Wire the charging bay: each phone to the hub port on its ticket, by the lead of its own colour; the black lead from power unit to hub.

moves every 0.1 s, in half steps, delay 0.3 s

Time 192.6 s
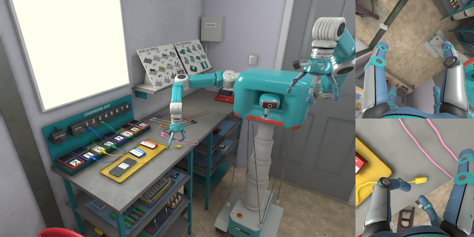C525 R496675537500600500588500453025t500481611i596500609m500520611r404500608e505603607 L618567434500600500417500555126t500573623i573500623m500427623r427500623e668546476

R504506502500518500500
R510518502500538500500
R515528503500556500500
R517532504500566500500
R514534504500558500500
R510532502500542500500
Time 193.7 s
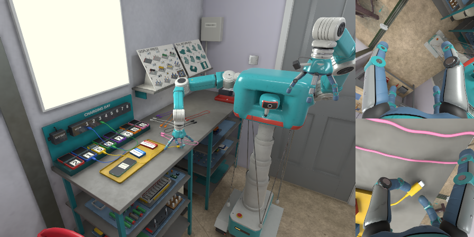C525 R499687538500600500547500412025t500481611i596500609m500520611r404500608e506609606 L618567434500600500417500555126t500573623i573500623m500427623r427500623e668546476

hold
Rm500500501
hold
Rt500504501m500496501
R501496502m500495500
R501492502t500504500
Rt500505500m500495500
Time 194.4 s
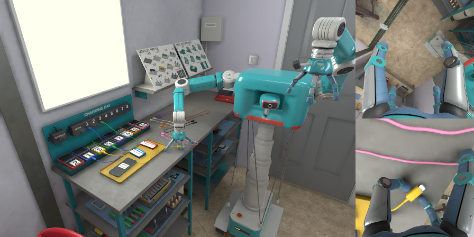C525 R499689538500600500546500411025t500481611i596500609m500519611r404500608e506610605 L618567434500600500417500555126t500573623i573500623m500427623r427500623e668546476

Rm500495500
Rm500497500
Rt500501498i500500501m500497497r501500501
Rt500504496i498500502m500493494r503500503
Rt500506495i495500504m500491493r505500504
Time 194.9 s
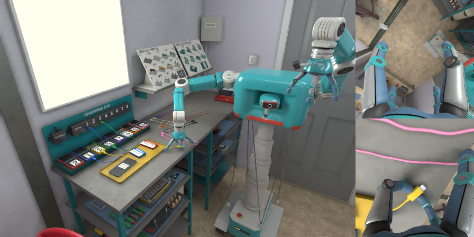C525 R500689538500600500546500411013t500487612i596500609m500514612r404500608e506610605 L618567434500600500417500555126t500573623i573500623m500427623r427500623e668546476

Ri495500504r505500504
Ri495500504r505500504
Ri495500504r505500504
Ri495500504m500492496r506500504
Rt500504497m500494497r503500502
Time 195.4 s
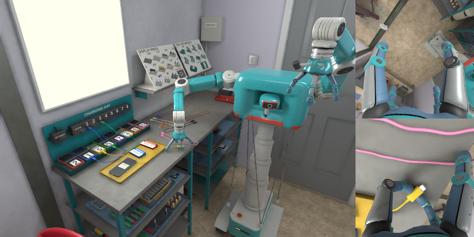C525 R500688538500600500546500411011t500488611i592500612m500512610r408500612e506610605 L618567434500600500417500555126t500573623i573500623m500427623r427500623e668546476

Rt500501499i500500499m500498499r500500499
Rt500499500i501500499m500501500r498500498
Rt500498500i502500499m500502500r498500499
Rt500497500i502500499m500503500
hold
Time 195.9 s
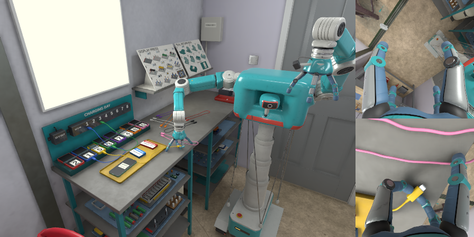C525 R500688538500600500546500411012t500487611i588500615m500513610r412500615e506610605 L618567434500600500417500555126t500573623i573500623m500427623r427500623e668546476

hold
Ri498500501
Ri501500499
Ri502500498
hold
R500494503i503500497
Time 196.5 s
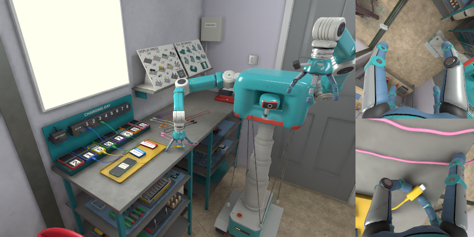C525 R500688538500600500546500411019t500484611i588500615m500516610r410500613e506610605 L618567434500600500417500555126t500573623i573500623m500427623r427500623e668546476

R500492503i503500497
R500490500i503500496
Rt500499500i505500495m500501500r497500498
R501494502i506500495r496500496
Rt500499500i507500495r495500496
hold
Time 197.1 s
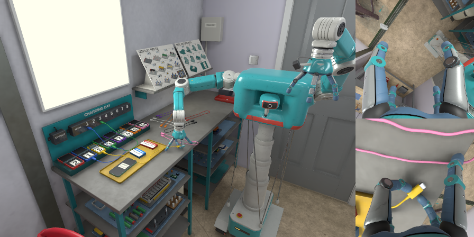C525 R499687538500600500546500411019t500484611i588500615m500516610r410500614e506610606 L618567434500600500417500555126t500573623i573500623m500427623r427500623e668546476

Ri506500495r497500498
Rt500504500m500497500
Rt500505500m500496500
hold
Rt500504500m500496500
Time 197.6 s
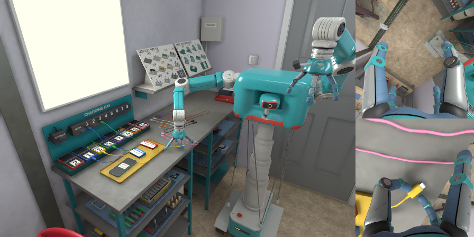C525 R499687538500600500546500411021t500483611i595500610m500517611r404500609e506609606 L618567434500600500417500555126t500573623i573500623m500427623r427500623e668546476

Rt500504500m500496500
Rt500504500m500498500
Rt500501498m500497497
Rt500503496i498500502m500493494r501500501
Rt500505495i495500505m500490493r504500504
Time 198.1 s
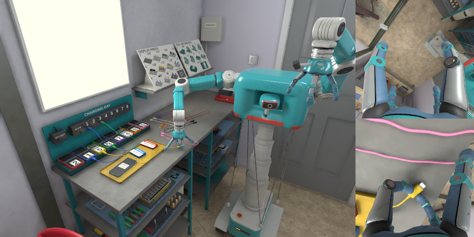C525 R499687538500600500546500411011t500489612i596500609m500513612r405500610e506609606 L618567434500600500417500555126t500573623i573500623m500427623r427500623e668546476

Ri493500505r507500505
Ri494500505r506500505
Ri495500504r505500504
Ri494500504r506500504
Ri495500503r504500503
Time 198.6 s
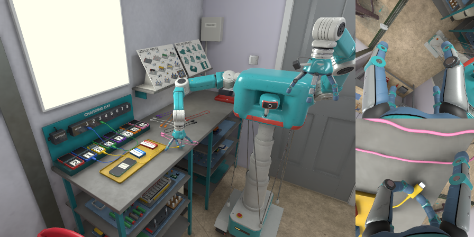C525 R499687538500600500546500411011t500488611i590500613m500513611r410500614e506609606 L618567434500600500417500555126t500573623i573500623m500427623r427500623e668546476

hold
Rt500505497i498500501m500493496r501500501
Rt500502499i501500500m500497499r501500500
Rt500499500m500501500r500500499
Rt500497500m500502500
Rt500496500m500504500r496500498
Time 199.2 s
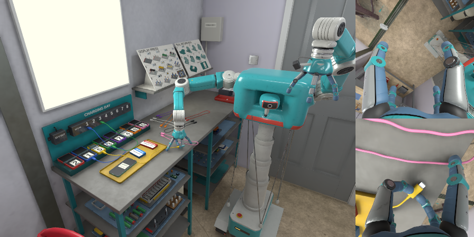C525 R499687538500600500546500411011t500488611i584500618m500513611r415500618e506609606 L618567434500600500417500555126t500573623i573500623m500427623r427500623e668546476

Rt500495500m500504500r495500497
Rt500497500r496500498
Rt500498500i503500497m500502500r495500497
Ri507500495r495500496
Rr495500496
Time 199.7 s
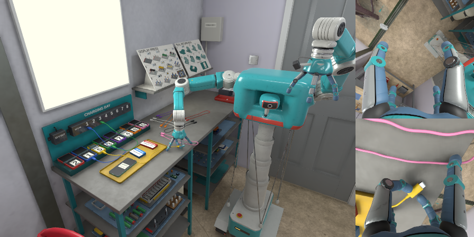C525 R499687538500600500546500411018t500484611i585500617m500516611r416500618e506609606 L618567434500600500417500555126t500573623i573500623m500427623r427500623e668546476

Rr496500497
hold
R501498502i503500497r496500497
R503500503i503500497r497500497
Ri503500497r497500497
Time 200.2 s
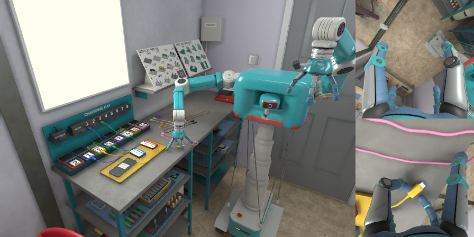C525 R499687538500600500546500411021t500483611i591500613m500517611r411500615e506609606 L618567434500600500417500555126t500573623i573500623m500427623r427500623e668546476

R501500502i506500494r497500497
Rr493500494
hold
Ri503500497r494500495
Rt500504500i503500497m500496500r498500498
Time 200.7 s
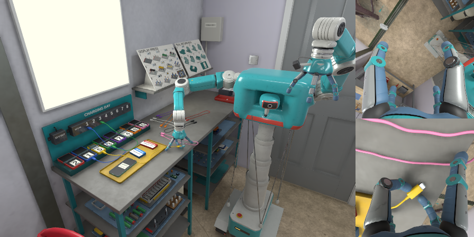C525 R500688538500600500546500411022t500482611i592500612m500517611r409500613e506610606 L618567434500600500417500555126t500573623i573500623m500427623r427500623e668546476

Rt500505500m500495500
Rt500505500m500495500
Rt500504500m500495500
R501496502m500495500
Rt500501498i503500497m500497497r501500501
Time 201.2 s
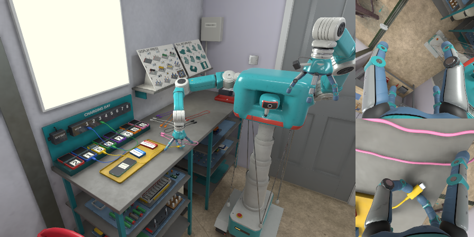C525 R500688538500600500546500411015t500486611i593500612m500514611r404500609e506610606 L618567434500600500417500555126t500573623i573500623m500427623r427500623e668546476

Rt500504496i501500499m500493494r504500504
Rt500506495i498500501m500491492r505500504
Ri496500503m500491494r505500504
Ri496500503r505500504
Ri498500502r505500504
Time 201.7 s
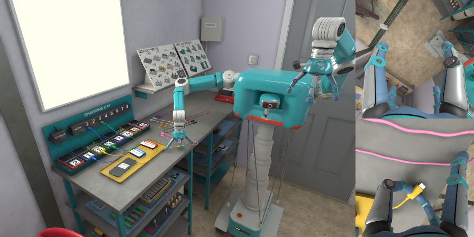C525 R500687538500600500546500411011t500488611i592500613m500512611r405500610e506610606 L618567434500600500417500555126t500573623i573500623m500427623r427500623e668546476

Ri499500501r506500504
hold
Rr505500503
Rr506500503
R501496502
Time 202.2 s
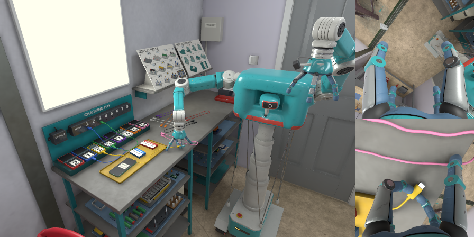C525 R500687538500600500546500411011t500488611i586500617m500512611r414500616e506610606 L618567434500600500417500555126t500573623i573500623m500427623r427500623e668546476

R501488502r506500503
R501476502500498500500i499500500r506500503
R500460500500490500500
R498446501500480500500
R497432503500464500500
R495424504499446498500
R493416504499434498500
